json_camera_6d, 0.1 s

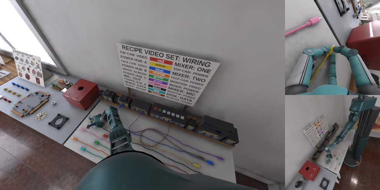R -403 197 849, -79 8 60, 10 -96 26, 10, tips 0 -15 152, 9 5 152, -13 7 152. Base. Head -18 50. Camera 794, 0 -65 -76
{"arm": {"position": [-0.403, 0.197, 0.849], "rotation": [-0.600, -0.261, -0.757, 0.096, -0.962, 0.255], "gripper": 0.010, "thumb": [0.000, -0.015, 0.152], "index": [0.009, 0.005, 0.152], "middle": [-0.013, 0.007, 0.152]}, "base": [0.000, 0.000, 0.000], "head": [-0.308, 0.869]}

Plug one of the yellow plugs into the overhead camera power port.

{"arm": {"position": [-0.403, 0.199, 0.849], "rotation": [-0.601, -0.262, -0.755, 0.094, -0.961, 0.259], "gripper": 0.001, "thumb": [0.000, 0.006, 0.141], "index": [-0.014, -0.008, 0.134], "middle": [0.013, -0.008, 0.134]}, "base": [0.000, 0.000, 0.000], "head": [-0.308, 0.869]}
